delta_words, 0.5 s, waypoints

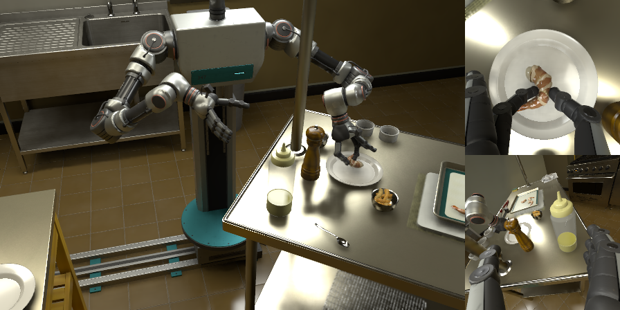R 8 783 1245, 88 36 -32, -41 23 -88, 126, tips 0 -75 145, 23 74 147, 0 74 147, -23 74 147. L 433 1004 1327, 31 90 -30, -88 15 -45, 14, tips 0 18 146, 23 -91 138, 0 -13 148, -23 -95 136. Base. Camera 1058, 0 60 80, 100 0 0

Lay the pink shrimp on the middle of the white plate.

R right 0 L down 26 tipaway 0 close 13t500495498i500495496m500508497r500499499
